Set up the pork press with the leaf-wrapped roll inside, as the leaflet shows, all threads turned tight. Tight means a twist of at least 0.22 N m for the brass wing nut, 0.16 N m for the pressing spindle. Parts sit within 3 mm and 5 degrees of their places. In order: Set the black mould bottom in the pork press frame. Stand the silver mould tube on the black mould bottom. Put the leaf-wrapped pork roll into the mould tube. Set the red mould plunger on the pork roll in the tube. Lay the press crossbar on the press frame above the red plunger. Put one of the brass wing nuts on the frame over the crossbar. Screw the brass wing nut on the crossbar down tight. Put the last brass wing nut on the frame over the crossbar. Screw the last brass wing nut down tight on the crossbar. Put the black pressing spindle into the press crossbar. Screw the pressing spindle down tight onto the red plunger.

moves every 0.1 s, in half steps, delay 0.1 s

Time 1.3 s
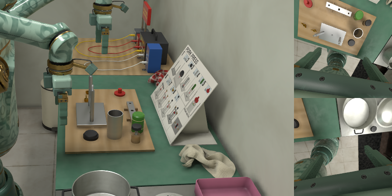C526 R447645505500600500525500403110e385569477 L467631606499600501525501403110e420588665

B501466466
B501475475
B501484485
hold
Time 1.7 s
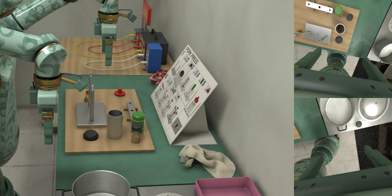C526 R444645485501600500517500401110e379569460 L473631584499600501516501401110e432588643

hold
hold
hold
hold
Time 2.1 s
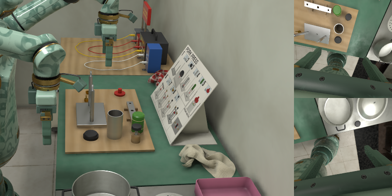C526 R443644483501600500516500401110e378569458 L473631583499600500515501401110e433588641

hold
hold
L491536505500502500500
L485576507500504500500
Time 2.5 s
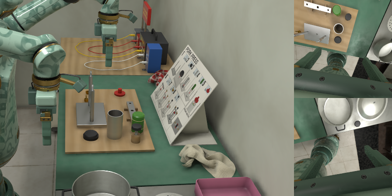C526 R443644483501600500516500401110e378569458 L473632582500600500515501401110e433588641

L479608510500506500500
L477624512500506500500
L475630514500506500500
L475632514500508500465e519582534
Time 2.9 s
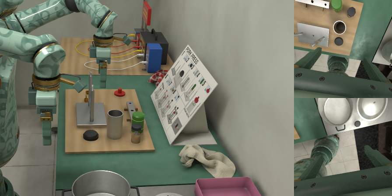C526 R443644483501600500516500401110e378569458 L469655584499600501511501401110e437598648

L473632514500508500500e517588532
L473632514500508500500e514590525
L477632512500506500500
L479628510500506500500
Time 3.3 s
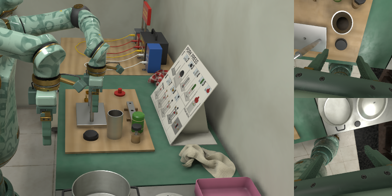C526 R443644483501600500516500401110e378569458 L464680587499600501506501400075e441615654

L485610507500506500500
L492584503498506500500
L496546502
L498516502500500498500
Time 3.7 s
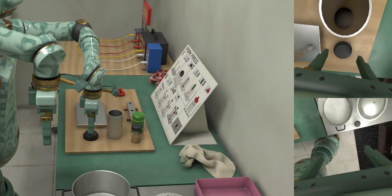C526 R443644483501600500516500401110e378569458 L461704588499600500501500400075e442631656

hold
hold
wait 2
L500498500
L500496500
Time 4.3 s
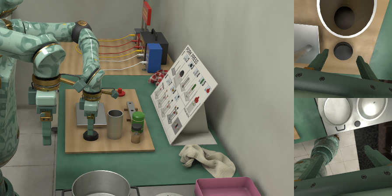C526 R443644483501600500516500401110e378569458 L460705588500600500502500400075e442633656

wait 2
L500500500
hold
L498508500
L496524500500502500500
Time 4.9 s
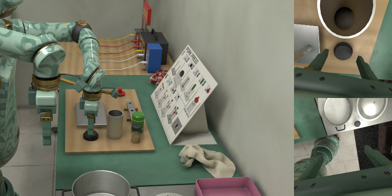C526 R443644483501600500516500401110e378569458 L461705588500600500502500400075e442632656

L496538500
L498540500
L498530500
hold
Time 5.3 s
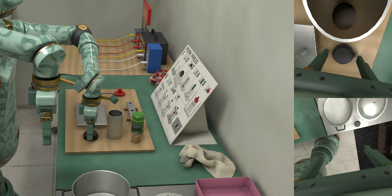C526 R443644483501600500516500401110e378569458 L460711588500600500501500400075e442637655

L498502500500500500473
hold
L500500500
hold
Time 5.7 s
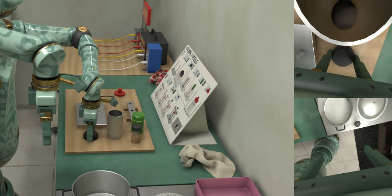C526 R443644483501600500516500401110e378569458 L460713588499600500501500400055e442638655

L500480500
L500446500
L500410500498500500490
L498384500e495428510
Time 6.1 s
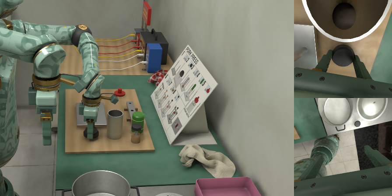C526 R443645483500600500516500401110e378569458 L460709588500600500501500400055e442635656

L485376507500504500500
L464384519502510500500
L436410536502518502500
L409448554500528502500
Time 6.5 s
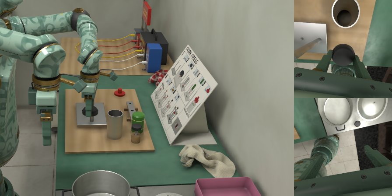C526 R443645483500600500516500401110e378569458 L457685590500600500498500400054e439619659

L405480574500536502500
L421494593502544502500
L468498604502546502500e425530594
L529500603502542500500e433542576
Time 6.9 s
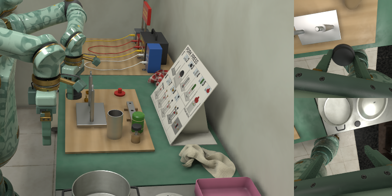C526 R443644483500600500516500401110e378569458 L440678604500600499473500404054e428615675

L569516597502538500500
L582538588502534500500
L566570566502526500500
L539602540502514498500
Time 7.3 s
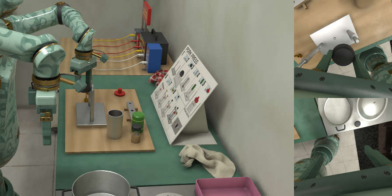C526 R443644483501600500516500401110e378570458 L451681624499600499448499415054e417625688

L516612520502506498500
L505598509
L500566502
L498532500
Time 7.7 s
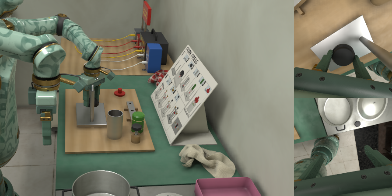C526 R443644483501600500516500401110e378570458 L456699629499600500442500418054e416638688

hold
hold
hold
L496506500
L496512500
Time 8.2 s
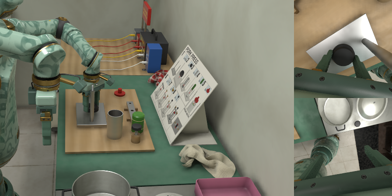C526 R443644483501600500516500401110e378569458 L456705629500600500442500418054e416640688

L496516500
L498514500
L498514500
L500512500
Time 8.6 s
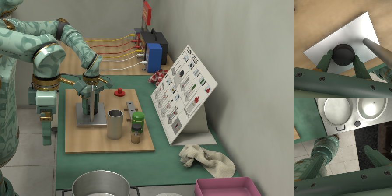C526 R443644483501600500516500401110e378570458 L455708629500600500442500418054e415642688

hold
hold
hold
L500502500500500500518
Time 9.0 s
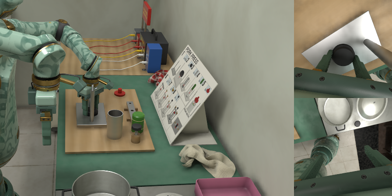C526 R443644483501600500516500401110e378569458 L455710629500600500442500418054e415642688

hold
hold
hold
L498480500
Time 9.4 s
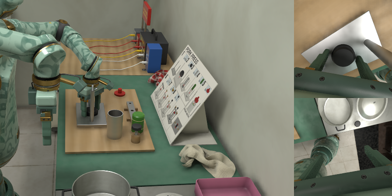C526 R443644483500600500516500401110e378570458 L455710629500600500442500418072e415643688

L498446500500502500500
L500412500
L500388500500504500500
L500374500
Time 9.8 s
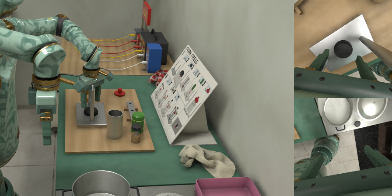C526 R443644483501600500516500401110e378570458 L455697629500600500441500419072e415637689

L500370500500504502500
L503376484500504502500
L510392459500506500500
L521430428500504500503
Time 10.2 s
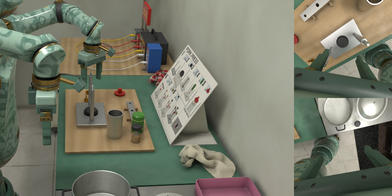C526 R443644483501600500516500401110e378569458 L456672627500600500439500421072e416622688

L533482403500504502500
L550520394500504502500
L567536400500504500500
L580542413500504498500
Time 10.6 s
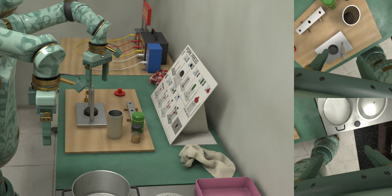C526 R443645483501600500516500401110e378569458 L464669608499600500436499423075e429615674

L591548426500504498500e558548411
L579556447498504498500
L549566470
L521554490498502498500
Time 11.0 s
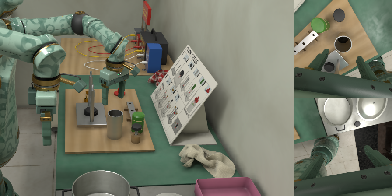C526 R443645483501600500516500401110e378569458 L481679594499600500434499425075e442623656

L506528499
hold
hold
hold
hold
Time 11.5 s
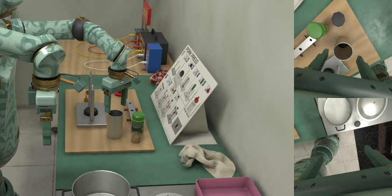C526 R443644483501600500516500401110e378569458 L482684593499600500434500425075e443628654

L500524500
L500546498
L500556498
L500548500
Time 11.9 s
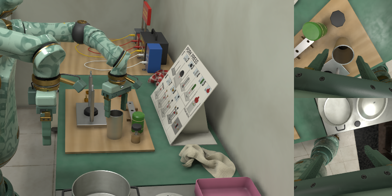C526 R443644483501600500516500401110e378569458 L482691593499600500434499425075e443631653

L498530500
L498512500500500500474
hold
hold
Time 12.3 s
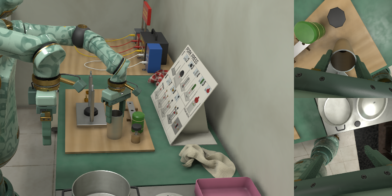C526 R443644483501600500516500401110e378569458 L482696593499600500434499425057e443636653

hold
L500494502
L497472510
L496446526
L491442559
L486454591
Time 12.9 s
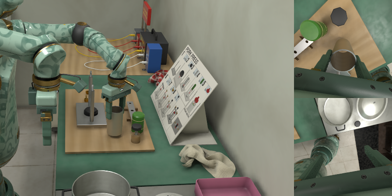C526 R443645483500600500516500401110e378569458 L482691595500600500434500425058e442632656

L484468613
L479474617
L458478605502500500500
L434480586
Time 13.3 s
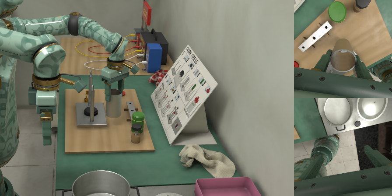C526 R443644483500600500516500401110e378569458 L479683616500600499434499425058e432628672

L409484552
L396492523
L417514504
L450532501
